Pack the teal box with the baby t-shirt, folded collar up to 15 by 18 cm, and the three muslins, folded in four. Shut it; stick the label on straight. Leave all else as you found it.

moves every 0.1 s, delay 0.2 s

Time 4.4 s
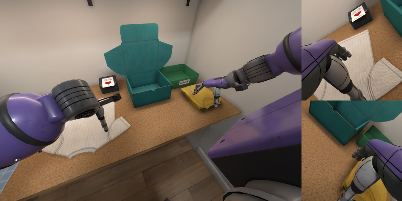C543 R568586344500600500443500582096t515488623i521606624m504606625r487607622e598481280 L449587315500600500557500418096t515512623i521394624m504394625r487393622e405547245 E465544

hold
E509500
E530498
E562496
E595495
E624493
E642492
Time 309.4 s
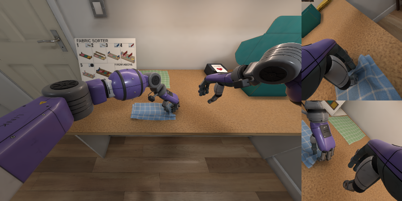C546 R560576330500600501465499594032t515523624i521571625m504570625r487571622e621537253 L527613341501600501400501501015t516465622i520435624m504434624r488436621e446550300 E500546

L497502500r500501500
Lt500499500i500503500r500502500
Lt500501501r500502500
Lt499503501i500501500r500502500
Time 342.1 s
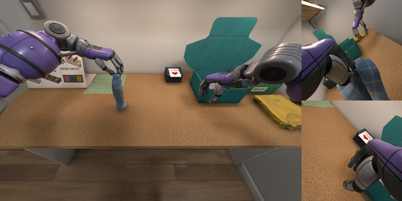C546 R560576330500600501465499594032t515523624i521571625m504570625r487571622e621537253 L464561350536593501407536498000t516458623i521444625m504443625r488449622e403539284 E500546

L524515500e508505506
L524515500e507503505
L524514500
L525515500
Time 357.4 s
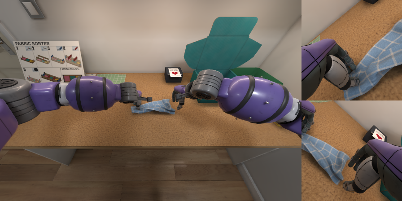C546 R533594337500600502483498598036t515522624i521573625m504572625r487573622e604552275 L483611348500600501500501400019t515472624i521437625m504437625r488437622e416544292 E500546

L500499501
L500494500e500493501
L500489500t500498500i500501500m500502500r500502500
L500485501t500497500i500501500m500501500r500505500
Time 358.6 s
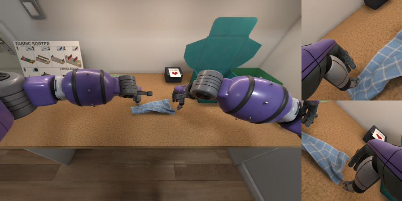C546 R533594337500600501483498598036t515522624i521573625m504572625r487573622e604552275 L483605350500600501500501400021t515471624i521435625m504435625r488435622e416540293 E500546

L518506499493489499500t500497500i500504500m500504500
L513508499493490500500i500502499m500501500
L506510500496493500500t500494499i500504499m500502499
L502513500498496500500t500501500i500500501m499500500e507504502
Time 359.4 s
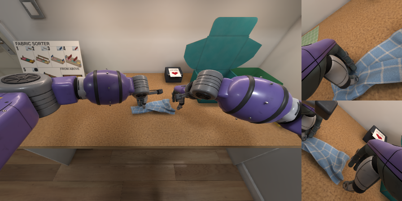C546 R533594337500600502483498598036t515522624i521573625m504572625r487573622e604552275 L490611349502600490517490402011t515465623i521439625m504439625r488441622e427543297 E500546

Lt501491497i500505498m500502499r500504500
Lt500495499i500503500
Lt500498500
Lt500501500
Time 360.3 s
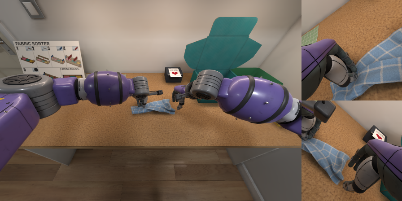C546 R533594337500600502483498598036t515522624i521573625m504572625r487573622e604552275 L490612349502600491517491402001t516459622i521444624m504442624r487445622e427544297 E500546

R500500500 L500502497502500501500t500509501i500489501m500492501r500492500
L500502497t500503500i500493501m500495501r500498500
L500502497501500500500t500507500i500487501m500490501r500494500
L500502497501500500500t500503500i500491501m500494501r500498500
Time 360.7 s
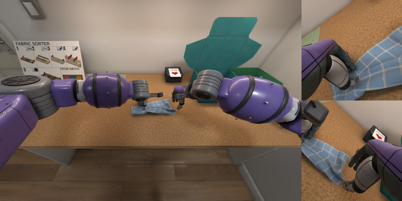C546 R533594337500600502483498598036t515522624i521573625m504572625r487573622e604552275 L490612348501600495517494402017t515470624i521438625m504437625r487436622e426544297 E500546

L500502497t500507500i500487500m500489500r500494500
L500502497501500501500t500503500i501491500m500493500r500497500
L500502498t500506500i501488500m500489500r500494500
L500502498
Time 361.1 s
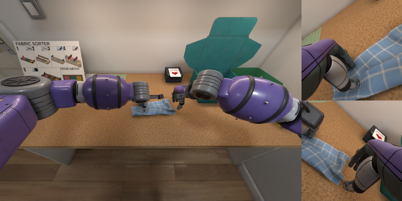C546 R533594337500600502483498598036t515522624i521573625m504572625r487573622e604552275 L490612346501600496517496402031t515475624i521429625m504429625r487430622e425545296 E500546

L500502497500500500500t500506500i500490500m499491500r500494500
L500502497t500505500i500493500r500495500
L500502497500500500500t500505500i500493500m500493501r500495500
L500502497t500505500i500494500m500494501r500495500
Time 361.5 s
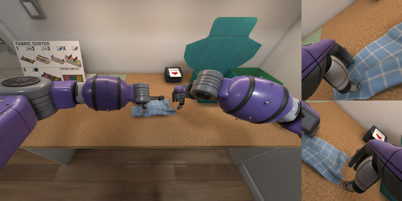C546 R533594337500600502483498598036t515522624i521573625m504572625r487573622e604552275 L491612345500600498517498402048t515481624i521418625m504419624r487424622e425545296 E500546

L500502497501499500500t500505500m500494501
L500502497t500505500i500501500m500493501r500496500
L500502497500500500500t501504501i500503501r500496500
L500502497t501504501m500493501r500496500
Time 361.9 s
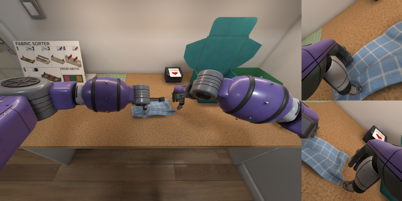C546 R533594337500600502483498598036t515522624i521573625m504572625r487573622e604552275 L491612344500600499518499402060t514487624i521410625m504414625r487418622e425545296 E500546

L500502497t500504500i499500500m500493500r500496500
L500502497t500506500i500498500m500493501r500496500
L500502497500500500500t500507499i500497500m500493500r500496500
L500502497t500506499i500496500m500494500r500496500
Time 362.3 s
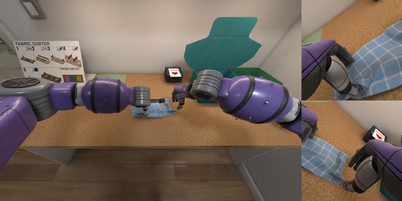C546 R533594337500600502483498598036t515522624i521573625m504572625r487573622e604552275 L491612343500600499517499402066t515492625i521413626m504409625r487413622e425545296 E500546

L500503497t500504500m500493500r500496500
L500502497t500503500i500496500m500494500r500496500
L500502497t500503500i500496500m500494500r501496500
L500502498m501494500r501497500
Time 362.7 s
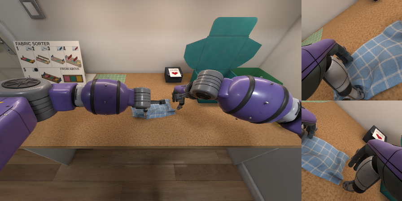C546 R533594337500600502483498598036t515522624i521573625m504572625r487573622e604552275 L491612341500600500517500402078t515499624i521408625m504404625r487408622e425546296 E500546

L500502498500500500500t500503500i500497500m501494500r500496500
L500502497t500503500i500497500
L500502497t500504500i500496500m500495500r500496500e501497501
L500502497m500497501
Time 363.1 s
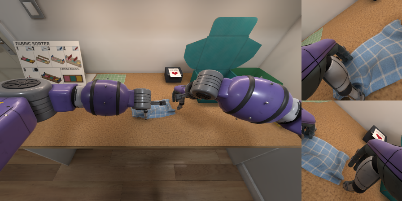C546 R533594337500600502483498598036t515522624i521573625m504572625r487573622e604552275 L492612340500600500517500402086t515502624i521404625m504399625r488403622e425546296 E500546

L500501497t500504500i500495500m500495501r500495500
L500502497t500503500i500495499
Li500498500m500498500
Lm500500501
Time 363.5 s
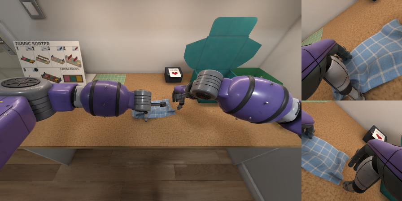C546 R533594337500600502483498598036t515522624i521573625m504572625r487573622e604552275 L492612339500600501517501402096t515507624i521399625m504394625r488399622e424545296 E500546

Lm500501500
Lm500502500
L499501500m500503500
L499494500m500503500
L499487500t500498500i500502500m500504500r500502500
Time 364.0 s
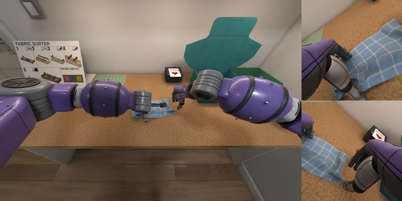C546 R533594337500600502483498598036t515522624i521573625m504572625r487573622e604552275 L492612339500600501517501402096t515509624i521397625m504393625r487396622e425545296 E500546

L498483500m500501500r500504500
L497484500t500493502i500502501m500502501r500505500
L494484500t500498500i500502500m500503500r500501500
L491484500t500496500i500505500m500505500r500504500
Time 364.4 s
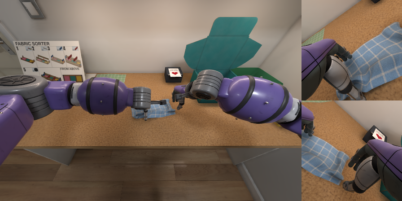C546 R533594337500600502483498598036t515522624i521573625m504572625r487573622e604552275 L491608338500600500517500402094t515507624i521399625m504396625r488398622e423543296 E500546

L488487501500502500500m500504500r500504500
L486492502499505500500t500497500i500504500m500505500
L484495504498506500500t500496500i500505500m500505500r500504500e482491492
L482496505498507500500m500505500r500504500e482491491
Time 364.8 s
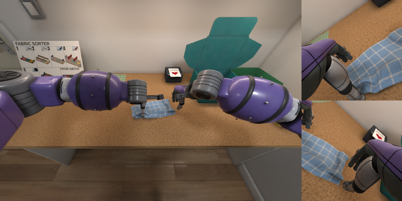C546 R533594337500600502483498598036t515522624i521573625m504572625r487573622e604552275 L488602338500600500516500401085t515502625i521404625m504401625r488403622e419540294 E500546

L480498506499507500500t500497500i500504500m500505500r500504500e482494490
L479499507499507500500t500495500i500506500m500507500r500506500e481495489
L482499507499506500500t500490500i500511500m500511500r500511500
L487499505499504500500t500490500i500511500m500512500r500511500
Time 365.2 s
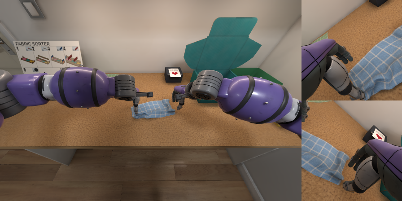C546 R533594337500600502483498598036t515522624i521573625m504572625r487573622e604552275 L480600340500600498506498400075t515498625i521409625m504407625r488408622e411537291 E500546

L493500503t500491500i500511500m500512500r500511500
Lt500491500i500512500m500512500r500512500
Lt500491500i500505500m500507500r500505500
Lt500490500i500505500m500505500r500506500
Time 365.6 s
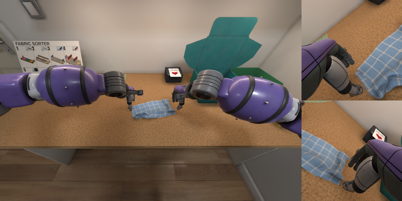C546 R533594337500600502483498598036t515522624i521573625m504572625r487573622e604552275 L475600342500600497500497400051t515488625i521422626m504421625r488421622e407536288 E500546

Lt500499500i500503500m500501500
Lt500495498i500507499m500504499
Lt500498500i500501500m500501500
Lt500493499i500502500m500501500
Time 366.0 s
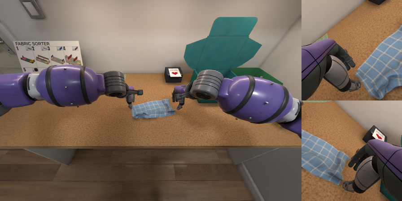C546 R533594337500600502483498598036t515522624i521573625m504572625r487573622e604552275 L475600342500600497500497400034t515478625i521430626m504429625r488429622e407536288 E500546

Lt500500501i500498500
Lt500501500
L501501500500499500500t500499500i500501500m500502500r500503500
L510505502500494500500t500496499m500501500
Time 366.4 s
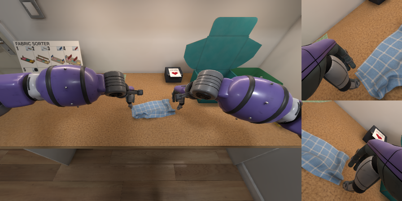C546 R533594337500600502483498598036t515522624i521573625m504572625r487573622e604552275 L475600342500600497500497400027t515474624i521432625m504430625r488430622e407536288 E500546

L518510504500489500500t501492498i500505499m500501499r500505500
L519513504500486500500t500497500i500504500m500504500r500504500
L514516503500486500500t500499501i500503500
L506519501500490500500t499500501
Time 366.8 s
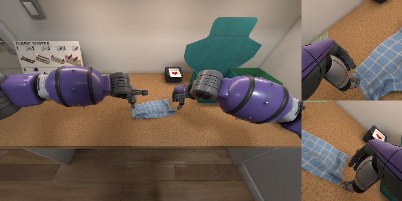C546 R533594337500600502483498598036t515522624i521573625m504572625r487573622e604552275 L478602343500600496508496400023t515471624i521434625m504432625r488434622e412538291 E500546

L502521500t500499500m499500500
L500517500t500493498i500504499m500502499e504506501
L500511500t500499500i501500500m499500500
L500504501t500496499i500502500m500501500
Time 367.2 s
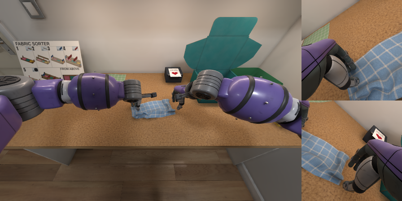C546 R533594337500600502483498598036t515522624i521573625m504572625r487573622e604552275 L482609344501600496523496403019t515470624i521437625m504435625r488436622e418543293 E500546

L500502500t500495499i500502500m500502500r500503500
L500501498t500497499i500501500m500501500r500502500
L500501497501500500500t500504501i500496501m500498501r500498500
L501501496t500511502i500493501m500495501r500494500
